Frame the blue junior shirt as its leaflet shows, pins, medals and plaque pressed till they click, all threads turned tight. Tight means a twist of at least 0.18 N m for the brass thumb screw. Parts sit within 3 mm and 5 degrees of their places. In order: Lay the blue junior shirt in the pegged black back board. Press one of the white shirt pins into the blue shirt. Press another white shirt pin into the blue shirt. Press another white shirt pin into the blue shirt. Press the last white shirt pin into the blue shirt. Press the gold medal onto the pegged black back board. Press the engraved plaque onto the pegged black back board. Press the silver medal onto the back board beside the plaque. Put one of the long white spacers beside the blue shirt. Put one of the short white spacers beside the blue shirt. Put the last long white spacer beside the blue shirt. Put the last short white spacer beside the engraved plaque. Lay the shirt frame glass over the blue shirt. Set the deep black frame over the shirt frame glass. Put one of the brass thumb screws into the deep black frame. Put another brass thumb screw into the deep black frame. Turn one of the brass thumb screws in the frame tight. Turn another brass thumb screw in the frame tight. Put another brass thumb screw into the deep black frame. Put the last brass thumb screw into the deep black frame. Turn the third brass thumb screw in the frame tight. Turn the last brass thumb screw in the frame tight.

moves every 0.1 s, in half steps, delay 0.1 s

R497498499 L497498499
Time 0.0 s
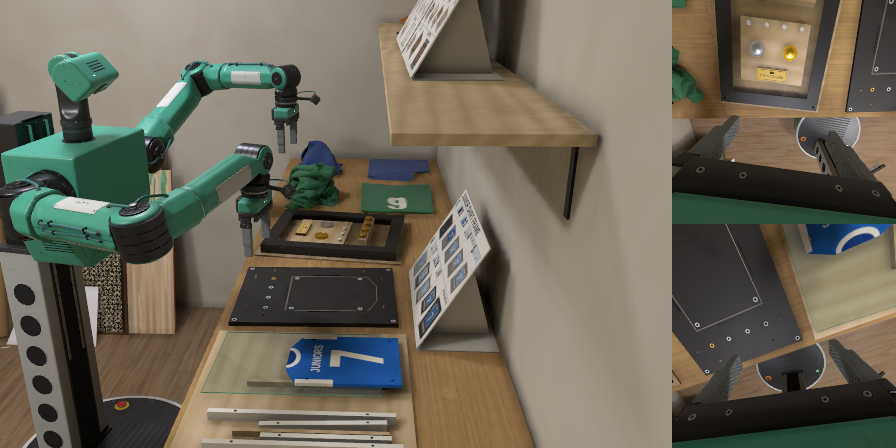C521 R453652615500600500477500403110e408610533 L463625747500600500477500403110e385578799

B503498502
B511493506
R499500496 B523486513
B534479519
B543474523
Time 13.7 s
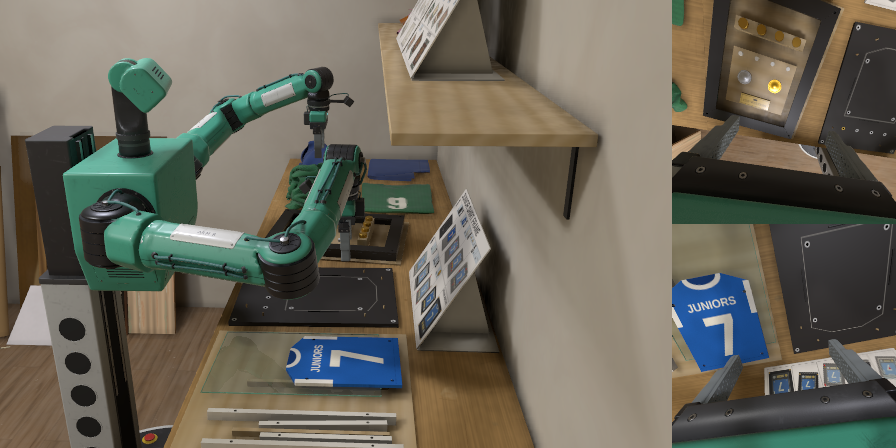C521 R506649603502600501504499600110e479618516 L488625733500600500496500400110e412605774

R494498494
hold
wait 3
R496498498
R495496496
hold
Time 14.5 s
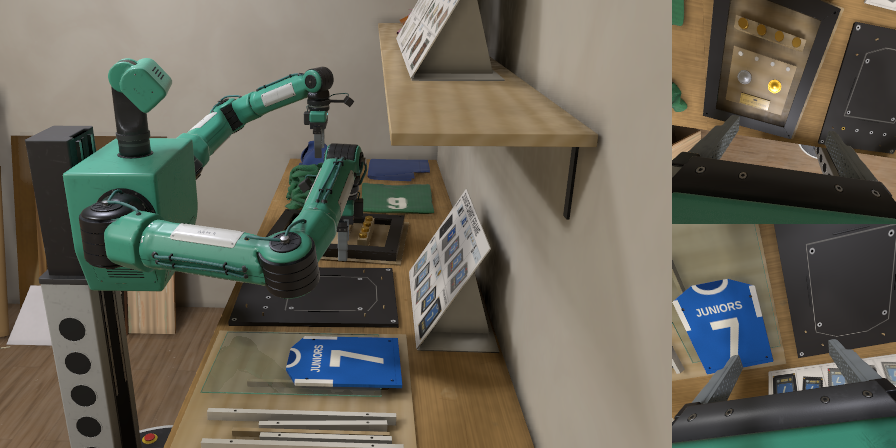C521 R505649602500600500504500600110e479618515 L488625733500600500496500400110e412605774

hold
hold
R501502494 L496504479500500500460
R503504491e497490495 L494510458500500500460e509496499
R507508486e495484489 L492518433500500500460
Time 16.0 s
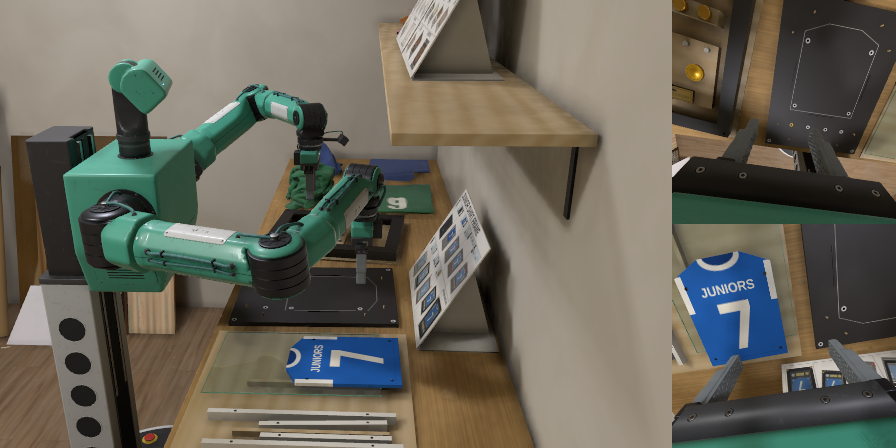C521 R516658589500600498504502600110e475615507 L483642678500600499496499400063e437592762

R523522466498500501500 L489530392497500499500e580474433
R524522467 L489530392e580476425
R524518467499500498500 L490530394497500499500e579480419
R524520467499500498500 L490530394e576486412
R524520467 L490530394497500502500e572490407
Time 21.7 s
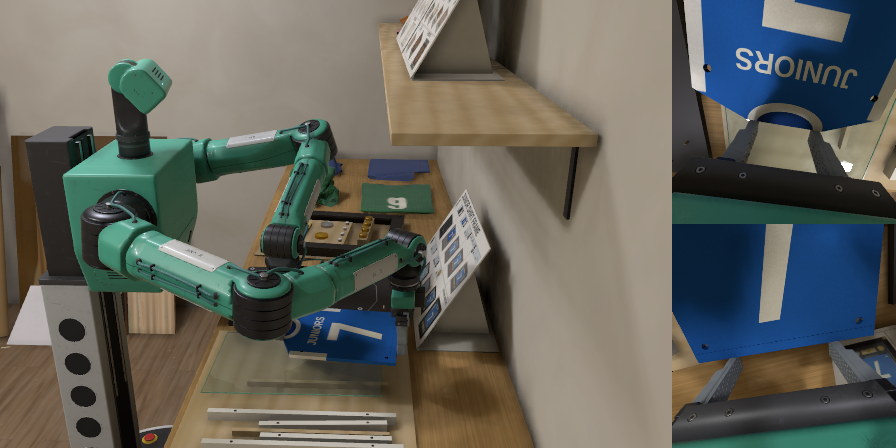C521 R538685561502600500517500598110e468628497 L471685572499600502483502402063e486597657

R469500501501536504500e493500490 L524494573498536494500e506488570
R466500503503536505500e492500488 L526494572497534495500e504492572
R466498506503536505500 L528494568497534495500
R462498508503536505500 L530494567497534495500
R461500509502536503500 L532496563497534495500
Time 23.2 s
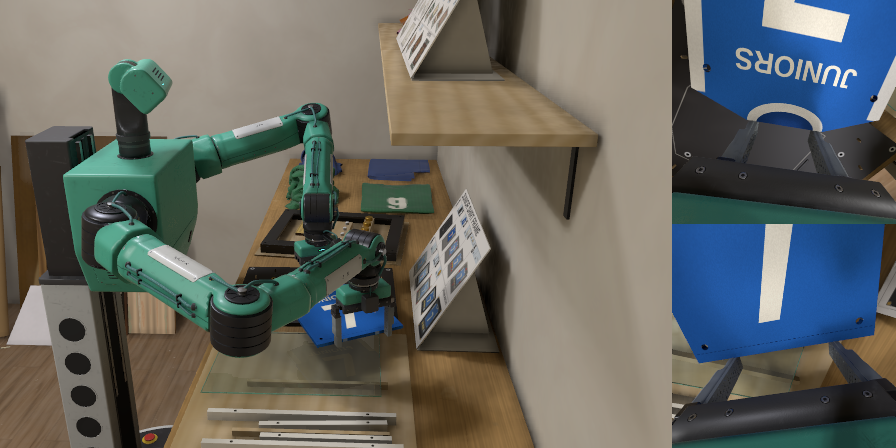C521 R515685562501600498593500536110e460630487 L491685625501600502407502464064e482597710

R450496540506536501500 L540496531494536499500
R451496542506536501500 L539494527494536499500
R450498545504536499500 L538496525494534499500
R453496548504536499500 L536496522494534499500
R452496551506536498500 L537494519494536499500
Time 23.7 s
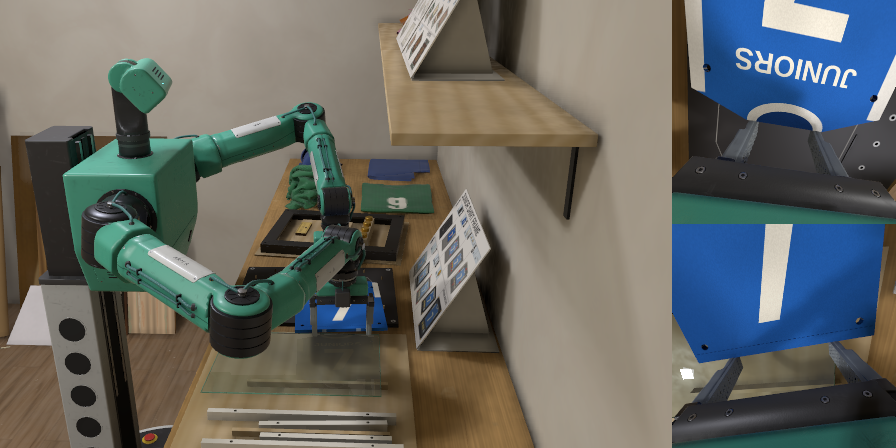C521 R501686570500600498600500498110e461631487 L503685637501600501400501502063e478600722

R453496553506536498500 L536494515494536499500
R455496556504536499500 L535496513496536501500e497508509
R458496559504536499500 L533496510496534501500e499506503
R459496561504536499500 L529496507496534501500e501512502
R461496561505536497500 L528496503496536501500e503514501
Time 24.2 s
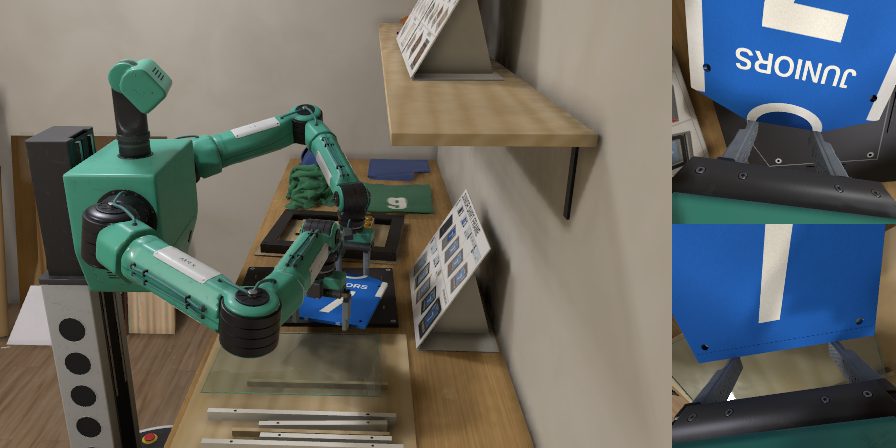C521 R490686580500600498594500467110e464634492 L513685644501600501405501532063e477601725

R463496563505536497500 L527498501496536501500e503512498
R465496566503536498500 L524498501496536501500e503510498
R466496568503536498500 L522498497497536502500
R470496570505536497500 L521496496497536502500
R473496571505536497500 L517498493495536503500
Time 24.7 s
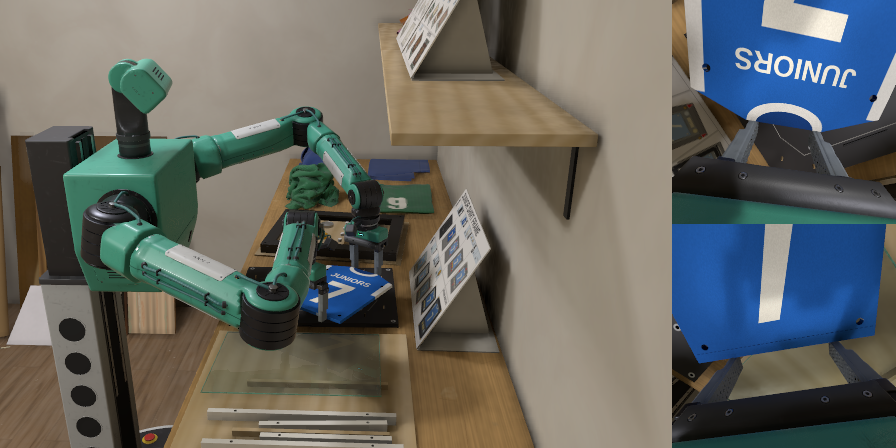C521 R480686595499600498578500437110e471637503 L522685647502600500422501563063e477603725

R475496571503536498500 L514498493495536503500
R478496572502536496500 L511498491497536502500
R479496574502536496500e526508572 L509498489497536502500e509506485
R483496576502536496500e524506573 L507498488498536504500
R488496575502536496500 L504496488499536503500
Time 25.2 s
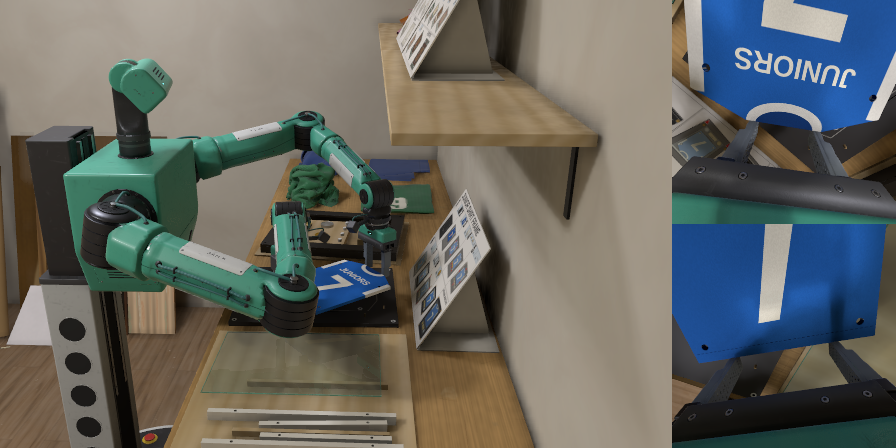C521 R470686614499600499549500413110e480641525 L529685648502600499450502587063e479605723

R490496576502536496500 L501498487499536503500
R493496577502538496500 L497498485498538504500
R496496577502536496500 L495500484498538504500
R500496572502534496500 L491500487498534504500
R503498565501532494500 L488500486499532506500
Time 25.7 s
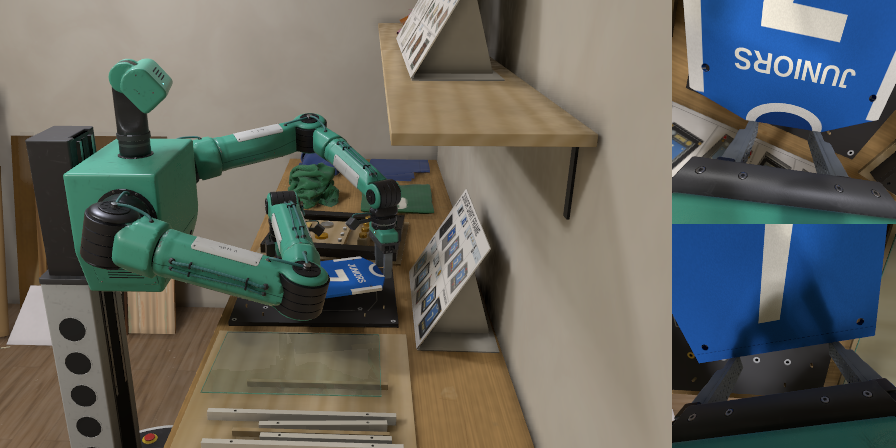C521 R466686634499600500518500402110e483644546 L533685646502600499482502598063e480607721

R506504556501526494500 L486504490501526504500e505502489
R506512546501520494500 L483514497501520504500
R508526538501514497500 L483528504501514504500
R510536529 L483540511
R511532517499502496500 L486536512501502504500
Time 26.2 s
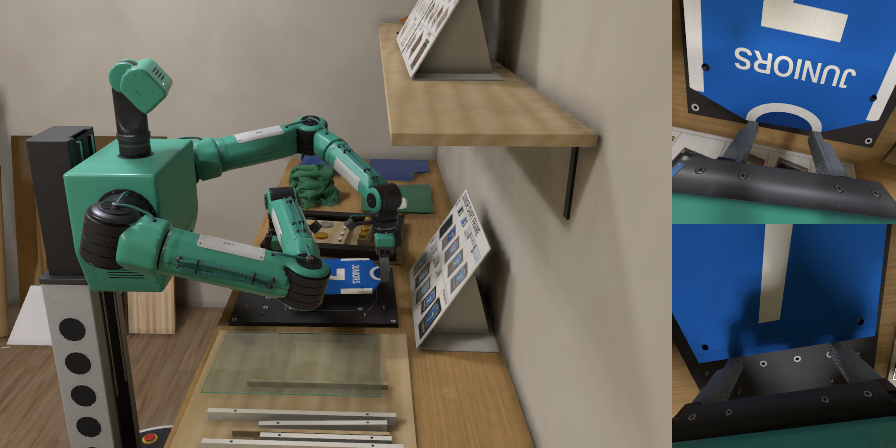C521 R465689647499600500499500400110e482647556 L533688646501600498501502600063e480609721

R511520509 L484524505
R509508503 L484510501
hold
R511498498
hold
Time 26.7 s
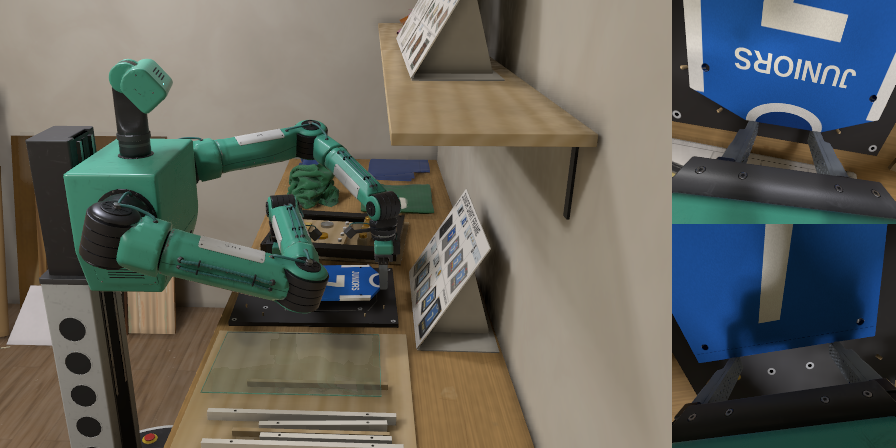C521 R464695650499600500498500400110e481650559 L532693648502600498502502600063e480612722

R512498497 L485502496
R510504493503500498500 L484512494502500506500
R507512493504500499500 L483520492503500508500
R510514493 L485524491503500508500
R511512495502502499500 L485522491503502508500
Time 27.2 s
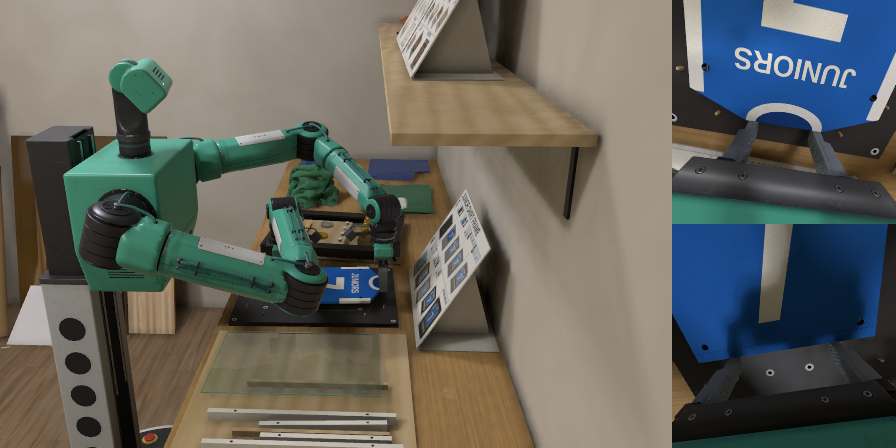C521 R464696649497600501498501400110e481651557 L532696648501600500502500600063e481613721

R509512496e502496492 L484518494
R509510496e501496494 L483514497
R511508498 L484512498
R512506497 L486512497
R512502497
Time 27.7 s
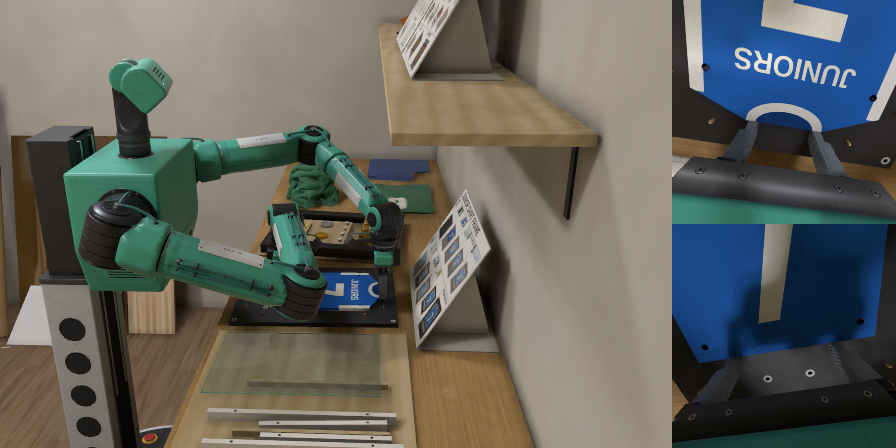C521 R464700649496600502497502400110e480653556 L532700647499600500503500600063e481615719

hold
hold
R507502496 L492506496
R502502496 L498506497
R496502498 L502506496e506500487
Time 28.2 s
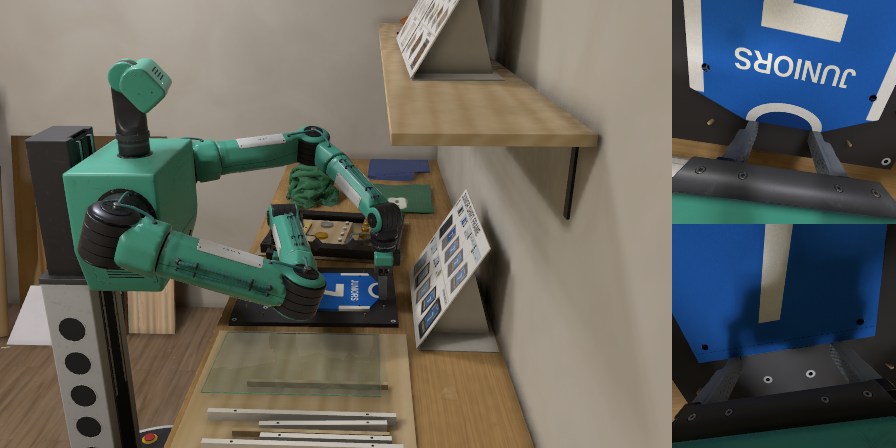C521 R464700649497600502497502400110e480653556 L532700647498600501503499600063e482616719

R492500498 L505504497e506498487
R491490497 L506488498e503498493
R496478498502500499500 L501466502e498490504
R498464497 L497438509500498500500e493472512
R497452495 L492422517500496500468
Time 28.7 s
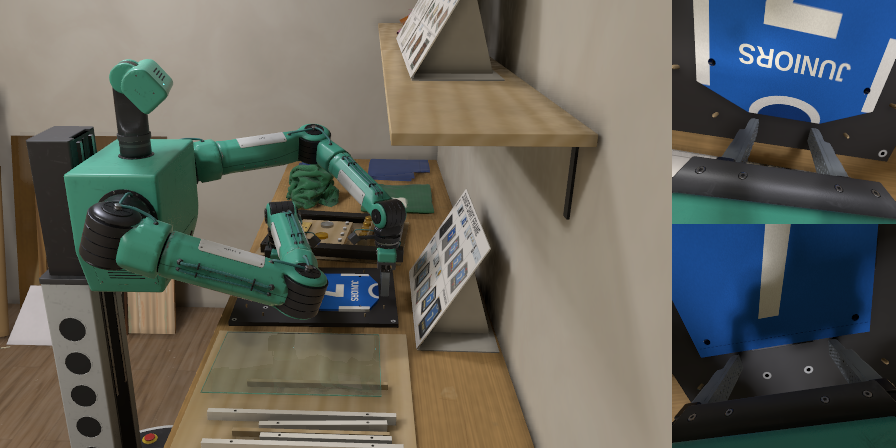C521 R463696649498600502497502400110e481651556 L533694648497600501502499600063e481612719

R497440492 L490434525500492500500
R498432489 L492456532500486500500
R499430488e513452494 L491478537500476500500
R501430487500500500460e517430489 L490490543500468500500
R499436484500500500460e514434486 L488498547501464502500
